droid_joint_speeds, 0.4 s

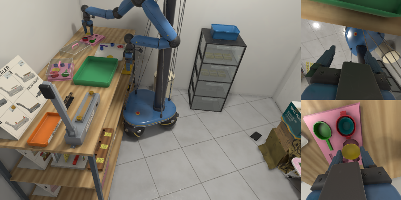R joints 9 39 56 0 -96 -84, 649 -304 66, 0 0 -100, 97 -26 0, 57. L joints 0 -49 143 0 -94 0, 149 216 51, 0 0 -100, 0 -100 0, 94. Torso joints 691. Base. Camera -105 1597 890, 4 -76 -65, -99 -10 6

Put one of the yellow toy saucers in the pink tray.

[0.00, -0.01, -0.08, 0.00, 0.10, 0.00, 0.45, 0.01, 0.00, 0.00, 0.00, 0.00, -0.01, 0.00, 0.000, 0.000, 0.000, 0.000]
